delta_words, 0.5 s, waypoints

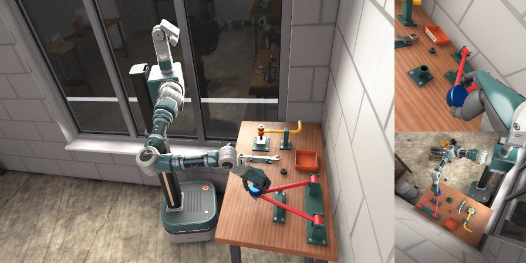R 119 900 804, -1 100 -1, 100 1 2, 50, tips 16 15 124, 24 80 125, 7 81 125, -10 43 56, -22 42 51. Base. Camera 1010, -8 58 81, 99 14 0

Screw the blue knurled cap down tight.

R right 1 cw 59 close 16t504539489i497478496m499479494r500500500l500500500 B500500500
